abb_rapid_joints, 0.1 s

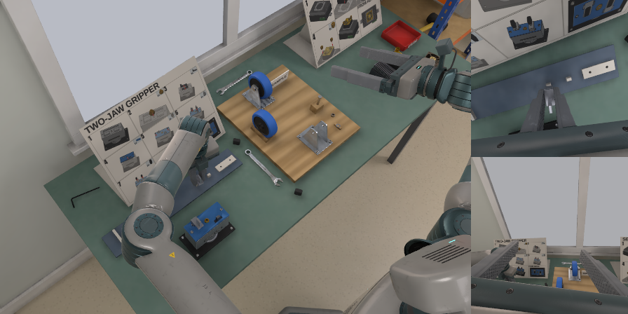R joints 83 78 -28 144 74 -81 -111, 500 -342 516, 94 17 -30, 10 -97 -24, 128. L joints 91 6 -104 67 -84 77 51, 695 -20 61, 0 0 -100, -17 -99 0, 18. Torso joints 657. Base. Camera 173 350 1212, 37 -38 -85, -66 -75 4
T_ROB_R: MoveAbsJ [82.8,77.7,-28.5,144.2,73.9,-81.4,-110.6], vmax, fine, tool0;
T_ROB_R: g_MoveTo 128.0;
T_ROB_L: MoveAbsJ [90.8,6.2,-103.8,67.4,-84.0,77.2,50.9], vmax, fine, tool0;
T_ROB_L: g_MoveTo 18.3;
Set_torso [656.9];
Set_base [0.0,0.0,0.0];

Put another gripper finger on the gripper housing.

T_ROB_R: MoveAbsJ [82.9,77.6,-28.5,144.2,73.9,-81.4,-110.5], vmax, fine, tool0;
T_ROB_L: MoveAbsJ [93.1,7.9,-101.6,71.2,-83.1,80.6,23.3], vmax, fine, tool0;
T_ROB_L: g_MoveTo 0.4;
